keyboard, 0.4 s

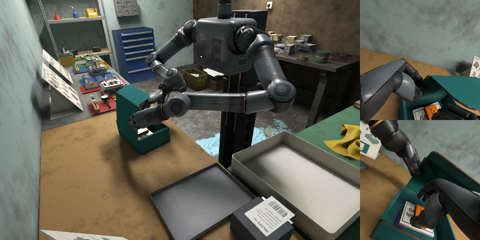R -155 471 846, -19 95 -25, -79 -30 -54, 52, tips 17 13 124, 27 81 124, 6 82 125, -16 81 121. L -204 419 746, -50 53 69, 79 -4 61, 0, tips 16 -36 123, 24 -51 124, 6 -54 124, -14 -57 120. Base. Camera 597, -2 50 86, 100 5 0

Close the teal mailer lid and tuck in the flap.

R> d30 r47 w52 i5 q3 thumb 0 -1 0
